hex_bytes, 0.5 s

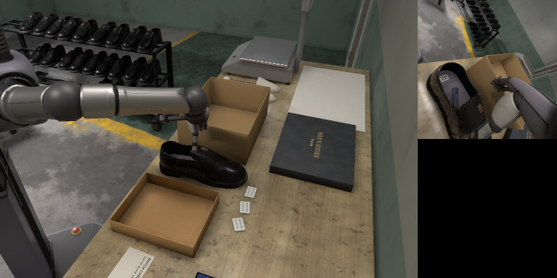R -32 615 810, 4 99 -9, 5 9 99, 81, tips 13 -22 97, 18 100 97, 3 100 99, -10 101 95. Camera 750, 1 60 80, 100 -1 0

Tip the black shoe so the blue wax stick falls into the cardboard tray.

7CE8308516A194295E000800800800800800800800800800800800800
